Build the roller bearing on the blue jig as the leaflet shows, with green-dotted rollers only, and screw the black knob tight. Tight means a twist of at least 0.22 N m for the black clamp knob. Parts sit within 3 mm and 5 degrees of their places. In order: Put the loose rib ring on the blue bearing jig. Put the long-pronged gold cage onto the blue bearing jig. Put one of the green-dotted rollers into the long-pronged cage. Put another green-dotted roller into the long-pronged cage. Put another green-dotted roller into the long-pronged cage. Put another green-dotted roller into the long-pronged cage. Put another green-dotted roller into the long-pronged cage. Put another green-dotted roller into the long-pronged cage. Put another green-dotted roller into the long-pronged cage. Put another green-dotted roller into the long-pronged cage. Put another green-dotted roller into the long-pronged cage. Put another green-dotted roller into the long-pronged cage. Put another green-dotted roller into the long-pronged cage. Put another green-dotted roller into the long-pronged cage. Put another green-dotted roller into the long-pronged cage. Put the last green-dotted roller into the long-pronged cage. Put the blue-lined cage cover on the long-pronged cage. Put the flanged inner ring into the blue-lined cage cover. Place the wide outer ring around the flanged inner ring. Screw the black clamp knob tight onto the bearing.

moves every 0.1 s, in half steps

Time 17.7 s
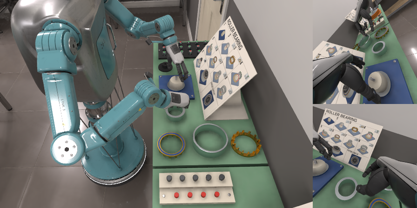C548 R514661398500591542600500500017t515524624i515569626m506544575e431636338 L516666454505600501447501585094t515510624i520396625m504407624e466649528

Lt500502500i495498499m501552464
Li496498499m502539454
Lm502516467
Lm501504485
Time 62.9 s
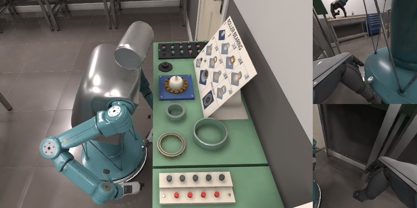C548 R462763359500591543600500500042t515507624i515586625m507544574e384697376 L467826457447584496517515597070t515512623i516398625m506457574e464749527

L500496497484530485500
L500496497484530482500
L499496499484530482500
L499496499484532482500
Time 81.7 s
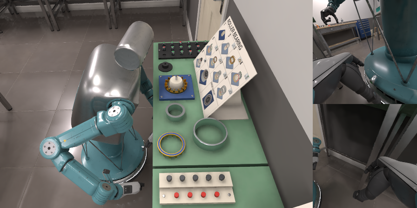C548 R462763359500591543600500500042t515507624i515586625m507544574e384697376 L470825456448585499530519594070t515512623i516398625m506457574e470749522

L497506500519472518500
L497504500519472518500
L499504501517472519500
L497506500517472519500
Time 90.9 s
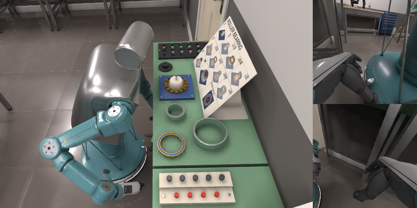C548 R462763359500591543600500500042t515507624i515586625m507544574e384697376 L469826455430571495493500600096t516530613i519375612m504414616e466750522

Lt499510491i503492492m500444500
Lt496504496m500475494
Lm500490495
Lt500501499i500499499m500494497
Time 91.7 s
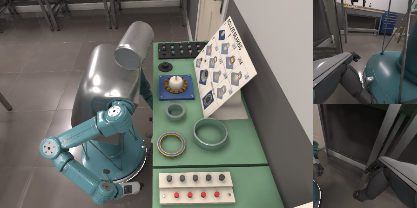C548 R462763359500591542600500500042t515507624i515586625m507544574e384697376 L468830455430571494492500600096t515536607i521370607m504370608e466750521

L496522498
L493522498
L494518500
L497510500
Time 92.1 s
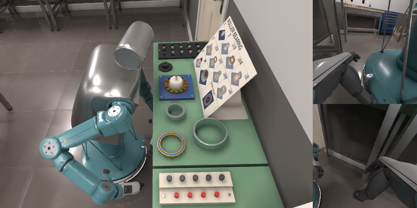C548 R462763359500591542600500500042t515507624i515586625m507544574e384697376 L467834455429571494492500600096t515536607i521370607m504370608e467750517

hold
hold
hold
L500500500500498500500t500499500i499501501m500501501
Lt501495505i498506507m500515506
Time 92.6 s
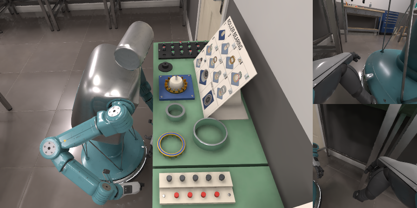C548 R462763359500591543600500500042t515507624i515586625m507544574e384697376 L467834455430571494491500600096t515536607i521371608m504371609e467750516

Lt502488511i496513512m500558502
Lt500482514i495522515m501578478
Lt500482511m502562462
Lt501487506
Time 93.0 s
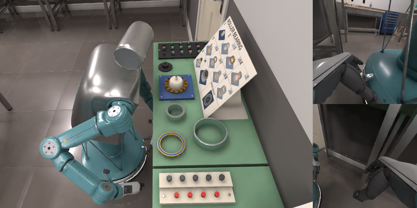C548 R462763359500591543600500500042t515507624i515586625m507544574e384697376 L467834455430571493491500600079t516517621i516393623m505452585e467750516

Lt500493503
Lm501502494
hold
hold
hold
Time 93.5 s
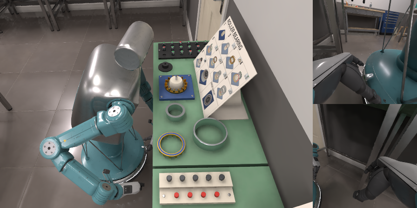C548 R462763359500591543600500500042t515507624i515586625m507544574e384697376 L467834455430571493491500600071t516512623i516396624m506456575e467750516

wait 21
Lt500497501i500502501
Lt500490501i500507501
Lt500485501i500512501
Lt499487500i499512500
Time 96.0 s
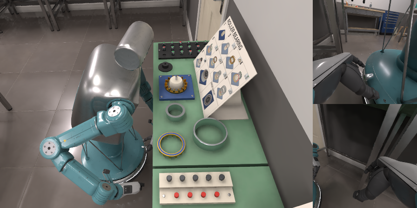C548 R462763359500591543600500500042t515507624i515586625m507544574e384697376 L467834455430571493491500600054t516500625i516406626m506456575e467750516

Lt499489500i500511500
Lt499488500i500512500
Lt499486500i500512500
Lt499488500i500512500
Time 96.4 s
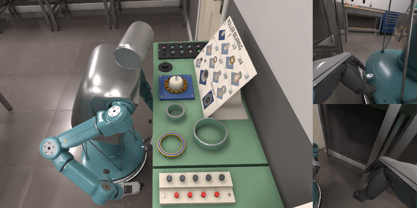C548 R462763359500591543600500500042t515507624i515586625m507544574e384697376 L467833455430571493491500600033t516486625i515420625m506456575e467750517

Lt499490500i500505500
Lt499498500i500505500
Lt499498500i500504500
Lt499501500i500501500
Lt499495499i500505499m500500499
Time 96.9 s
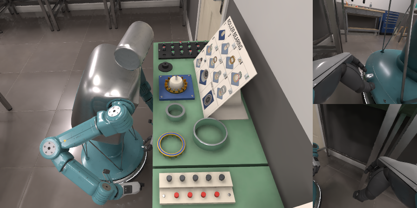C548 R462763359500591543600500500042t515507624i515586625m507544574e384697376 L467833455430571493491500600025t517481625i516426626m506456575e467750517

Lt498497500i499502500
Lt499496499i500504499
Lt499492499i500508499m500500498
Lt499499500i500499500m500500501
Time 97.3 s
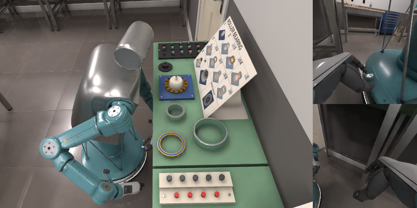C548 R462763359500591543600500500042t515507624i515586625m507544574e384697376 L467834455430571493491500600019t517477624i516431625m507456573e467750517

Lt498501500i499497501
L500500500t498503500i499494501
Lt498503501
Lt498503500i499496500
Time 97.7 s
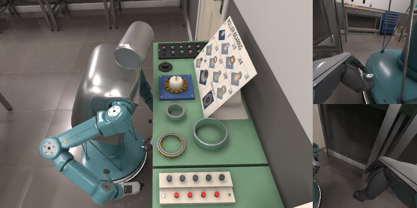C548 R462763359500591543600500500042t515507624i515586625m507544574e384697376 L467833455430571493491500600020t516477624i515428625m507456575e467750517

hold
Lt498503500
hold
Lt499498500i500502500
Lt499496500i500504500
Li500505500
Lt499496500i500505500
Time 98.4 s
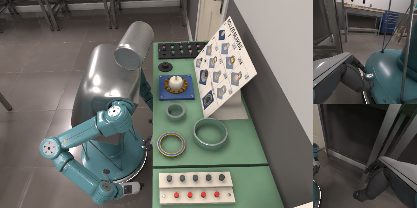C548 R462763359500591543600500500042t515507624i515586625m507544574e384697376 L467833455430571493491500600018t516476624i515430625m507456575e467750517

Lt499496500i500505500
Lt499496500i500505500
Lt499496500i500506500
Lt499495500i500506500
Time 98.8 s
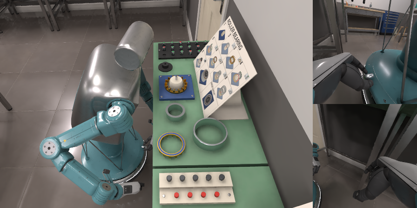C548 R462763359500591543600500500042t515507624i515586625m507544574e384697376 L467833455430571493491500600012t516473625i515435626m507456575e467750517

Lt499495500i500506500
Lt499495500i500507500
Lt499495500i501507500
Lt500498499i501504499
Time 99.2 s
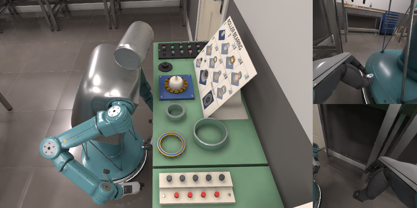C548 R462763359500591543600500500042t515507624i515586625m507544574e384697376 L467833455430571493491500600006t516469625i515439627m507456575e467750517

Lt500493498i501508497m500500498
Lt500488496i502512495m500500497
Lt500486496i502514495m500500497
Lt500485495i502514495m500500497
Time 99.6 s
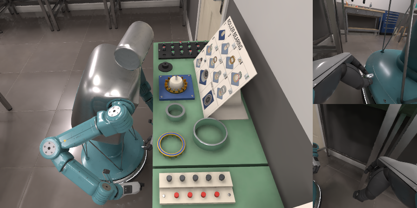C548 R462763359500591543600500500042t515507624i515586625m507544574e384697376 L467833455430571493491500600005t516468625i516441626m507456572e467750517

Lt500486496m500500497
Lm500500497
hold
Lm500500497
hold
Lm500500497
L499500501
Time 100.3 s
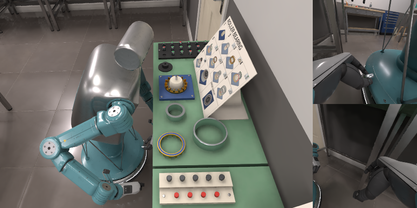C548 R462763359500591543600500500042t515507624i515586625m507544574e384697376 L467833455430571493491500600005t516468625i516441626m507456566e467750517

L497498500m500500497
L497494500t500488496i502512496
L497492500t500492498i501508498m500499498
L496492501t501493498i501507498
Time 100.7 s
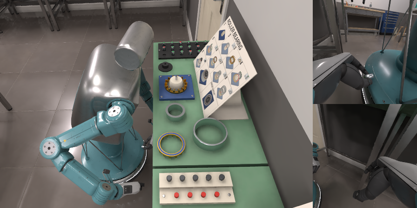C548 R462763359500591543600500500042t515507624i515586625m507544574e384697376 L466832455430571493491500600005t515468624i516441626m507455563e466750518

L496492501m500500501
L497492500
hold
hold
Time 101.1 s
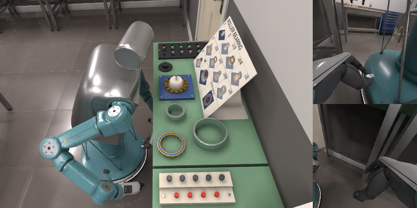C548 R462763359500591543600500500042t515507624i515586625m507544574e384697376 L466831455430571493491500600006t515469624i516440626m507455564e465750520

L500496500
L507484502
L512470505
L515464516500502497500
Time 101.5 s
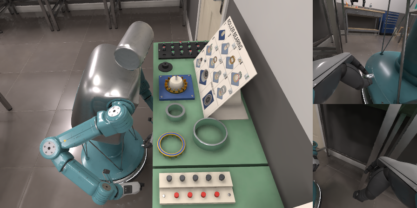C548 R462763359500591543600500500042t515507624i515586625m507544574e384697376 L467828456430571493491500600006t515469624i516440626m507455564e464750522

L513466526501504492500e495494552
L510472542500506482500
L509478553498508470500t502493498i501507498m500500501
L505480560498510464500t502492498i501508498
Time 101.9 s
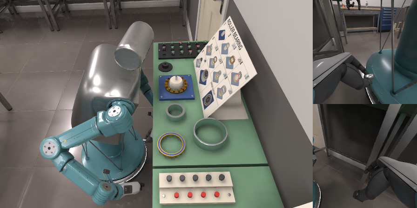C548 R462763359500591543600500500042t515507624i515586625m507544574e384697376 L470822464440580496495501600006t515469624i516440626m507455564e462748535

L505482560499510463500t502491497i502509497m499500500
L503484561499510463500t502489497i502511496m500500499
L499484562499510463500t501488497i502512496m500500498
L490486565499512463500t501487497i502513496
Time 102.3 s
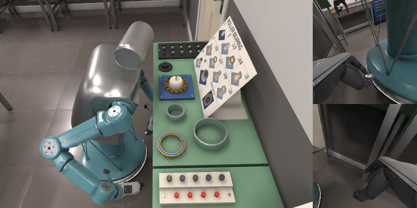C548 R462763359500590543600500500042t515507624i515586625m507544574e384697376 L471819477463593499503502600005t516469624i516441626m507455564e455742551

L485486564498512464500t501485496
L476486572498510470500i502514495
L469486580499510477500
L461486583498510483500
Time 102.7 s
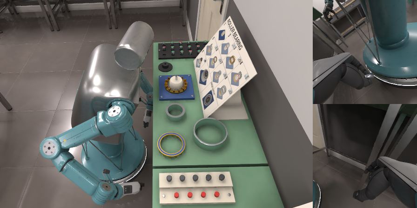C548 R462763359500590543600500500042t515507624i515586625m507544574e384697376 L468816492484599500511502599005t516468625i516441626m507455563e448731565

L455488582500510484500
L450490579500510484500t502488497i502512496
L451490575500508484500t501492498i501508498
L459492563499506487500t501493498i501507498
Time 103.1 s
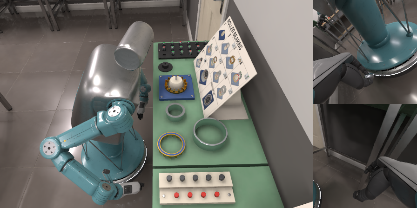C548 R462763359500590543600500500042t515507624i515586625m507544574e384697376 L458814508496600500518501598005t516468625i516441626m507455563e444717577

L470494545501506492500m500500501
L483496523
L492498509m500500502
hold
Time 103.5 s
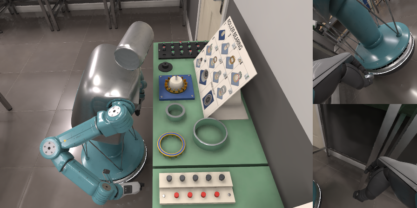C548 R462763359500591543600500500042t515507624i515586625m507544574e384697376 L454813515500600500520500598006t516468625i516440626m507455564e444711581

hold
hold
R500498500
R500492500e497496500 L501494499499500499500e500494500
R500486500e496492498 L501486499e497486500
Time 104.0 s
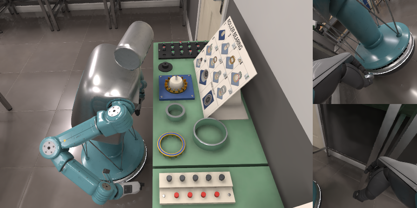C548 R462762359500591543600500500042t515507624i515586625m507544574e384697376 L455812514500600500520500598006t516468625i516440626m507455565e444711581

R500478500e493488498 L500476500e497478500
R500470500e490482495 L500470500e494472500
R500462500e489474494 L501462501e493464498
R500456500500500497500e486468491 L500456500e490458498
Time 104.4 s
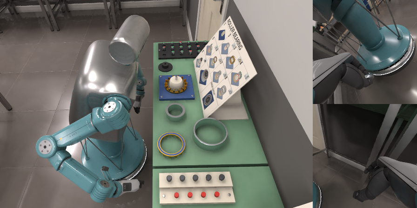C548 R462755359500591543600500500042t515507624i515586625m507544574e382693375 L455805515501600500520500598006t516468625i516440626m507455565e443705581

R500450500e485464489 L501450499e490454501
R500444500e485462489 L501444499501500499500e490450504
R500446500e488464489 L500446500e490452504
R500454500e488468489 L499452501e490458501
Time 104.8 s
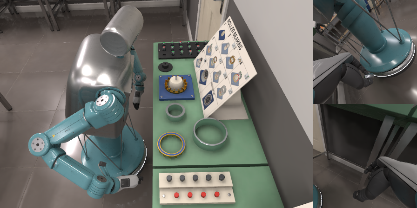C548 R462744359501590543600499500042t515507624i515586625m507544574e379686373 L455794514501600500520499598006t516468625i516440626m507455565e440695581

R500462500e491472490 L500460500e490464498
R500462500e491472490 L500460500e490464498
R500460500e491472490 L500462500e492464497
R500458500e491468490 L500458500e490460498
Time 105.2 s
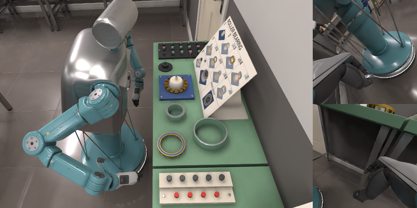C548 R462736359501590543600499500042t515507624i515586625m507544574e377680371 L455786515501600500520499598006t516468625i516440626m507455565e438687581

R500454500e491466490 L500454500e490458498
R499456499e491466490 L500456500e489460496
R500456500e492466488 L500456500e489460496
R500454500e492466488 L500454500e490458498
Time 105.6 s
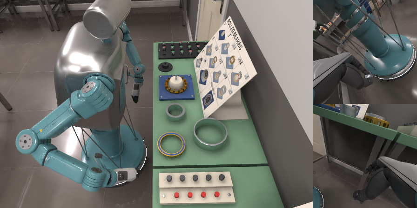C548 R462726359501590543600499500042t515507624i515586625m507544574e375672368 L455776515501600500520499598006t516468625i516440626m507455565e436679580

R500456500e494466490 L500454500e490458498
R500456500e494466490 L500454500e490458498
R500456500e494466490 L500456500e489460496
R500454500e494464490 L500456500e490460498
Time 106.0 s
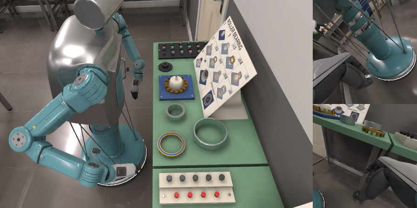C548 R462717359501590543600499500042t515507624i515586625m507544574e374665366 L455767515501600500520499598006t516468625i516440626m507455565e434670580

R500456500e494466490 L500456500e490460498
R500458500e495466491 L500458500e492462497
R500456500e495466491 L500458500e492460497
R500458500e495466491 L499458499e492462497
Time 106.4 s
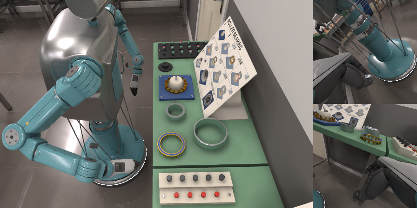C548 R462708359501590543600499500042t515507624i515586625m507544574e372658364 L455758515501600500520500598006t516468625i516440626m507455565e432662579

R500462500e495468491 L500460500e492464497
R500460500e495468491 L500460500e490462498
R500460500e496466493 L500460500e492462497
R500456500e496464490 L499456501e492460497
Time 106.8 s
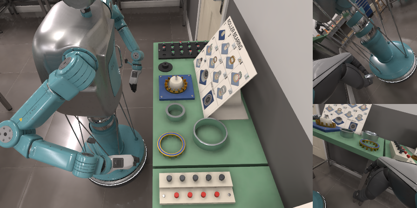C548 R462700359501590543600499500042t515507624i515586625m507544574e372651363 L455749515501600500520499598006t516468625i516440626m507455565e430654579

R500458500e498464491 L499456501e492460497
R500458500e498464491 L500456500499500501500e492460497
R500458500500500503500e498464491 L499458499e493462495
R500456500e498462491 L499458499e492460497
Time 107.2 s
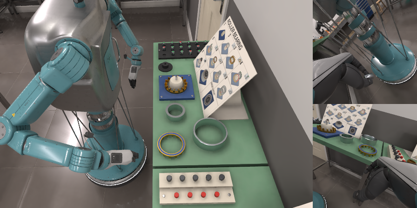C548 R462691359500591543600500500042t515507624i515586625m507544574e371643361 L455740515501600500520500598006t516468625i516440626m507455565e429646578

R500456500e496460493 L500456500e492460497
R500456500e496460493 L500454500e492460497
R500460500e498462494 L499458501e492462497
R500466500e499464496 L500466500e492466494
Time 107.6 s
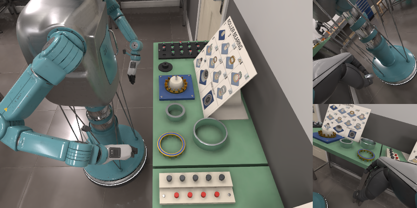C548 R462682359500590543600500500042t515507624i515586625m507544574e370635359 L454732515501600500520500598006t516468625i516440626m507455565e427637577

R500472500e499468496 L500474500e494472490
R500480500e499476496 L499480499e495482494
R500490500e499486499 L499488501501500501500e496490498
R500496500
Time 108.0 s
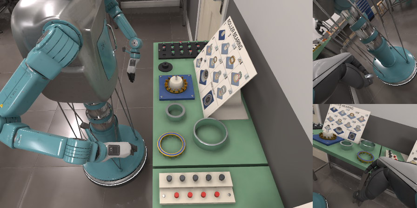C548 R462679359500591542600500500042t515507624i515586625m507544574e370630358 L454728515500600500520500598006t516468625i516440626m507455565e426633576

hold
hold
hold
R506486500 L503476503
R511474501 L502452506
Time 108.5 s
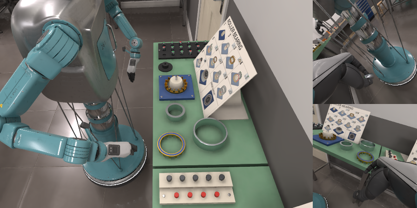C548 R462678359500591543600500500042t515507624i515586625m507544574e370630358 L454727515500600500520500598006t516468625i516440626m507455565e426632577

R520462504 L505428512
R528456510 L503410513
R537454518 L509400513
R545458524 L515400511t500492498i501509497
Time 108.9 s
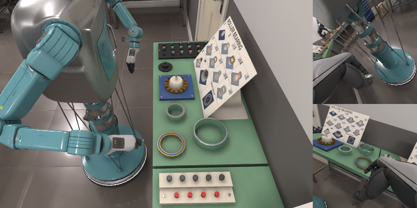C548 R468669361500591542600500500042t515507624i515586625m507544574e374629353 L456709517500600500520500598006t516468625i516440626m507455565e426620584

R550470533 L521400508t501490498i502510497m500500499
R553480539 L525402507t501489497i502511496
R554488543 L531404505500498500500t501487496i502512496m500500498
R554490546 L535406501500496500500t501486495i502514495
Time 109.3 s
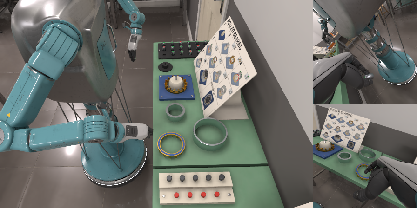C548 R479664369499591542600501500042t515507624i515586625m507544574e384632346 L461689519500600501520499598005t516468625i516441626m507455564e428606588

R554492546 L546410494
R552494544 L558420487499496499500
R552494544 L567440479497494487500t501486496
R555492545 L571460472499490474500
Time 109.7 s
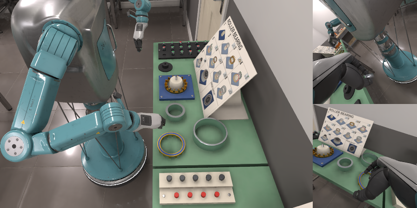C548 R490663378499591542600501500042t515507624i515586625m507544574e397635341 L472672516504600500517499599005t516468624i516441626m507455563e431603589

R555492545500500497500 L573478468499488466500
R552494544 L575488464499488463500
R552494544 L573496462499488463500
R552492544 L575498461498488462500
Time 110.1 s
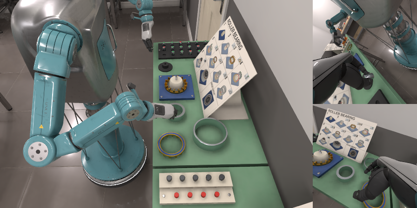C548 R501662388500591542600500500042t515507624i515586625m507544574e412639339 L488669509528596501508497600005t516468624i516441626m507455563e434611586

R551492543 L573500459498488462500
R547494538 L573502459498488462500
R539494532 L573502462500488460500
R530496525 L573504462499488463500
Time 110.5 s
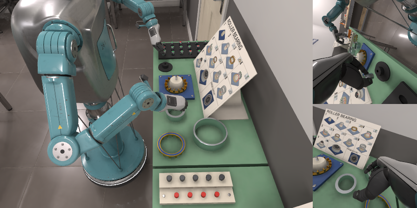C548 R511661396500591542600500500042t515507624i515586625m507544574e426643342 L505669501553585504498497600005t516468624i516441626m507455563e438624580

R520496517 L569510463499488466500
R512498511 L566516469499490472500
R505498506 L555526478500494482500
R503500503 L546532486
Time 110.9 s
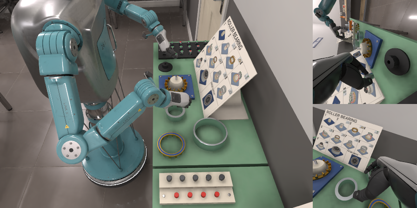C548 R514660398500591542600500500042t515507624i515586625m507544574e430644344 L519671494568573507491499600005t516468624i516441626m507455563e441637570

L536542492
L529546496
L523544499
L518538500
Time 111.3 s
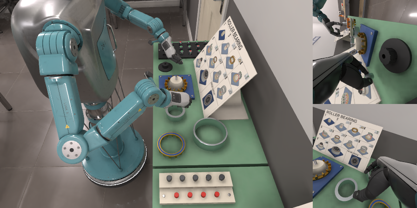C548 R514660398500591542600500500042t515507624i515586625m507544574e430644344 L526680493568573507491499600005t516468624i516441626m507455563e444640566

L511524501t501488497i501512496
L506510500t501492498i501508498
Lt501493498i501507498
Lm500500501
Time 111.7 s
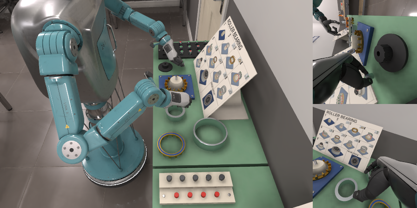C548 R514660398500591542600500500042t515507624i515586625m507544574e430644344 L527683493568573507491499600005t516468625i516440626m507455563e444641565

Lm500500502
hold
hold
L500508500
L500516500
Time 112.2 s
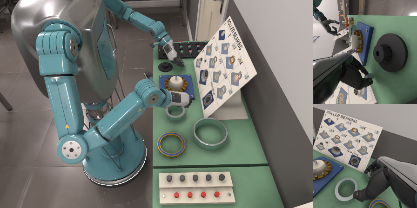C548 R514660398500591542600500500042t515507624i515586625m507544574e430644344 L527684493568573507491499600006t517469624i516440626m507455565e444641565

L500518500
L500512500t500495499i501505499
Lt500498500i500502500
L499502501t500501500i500499500
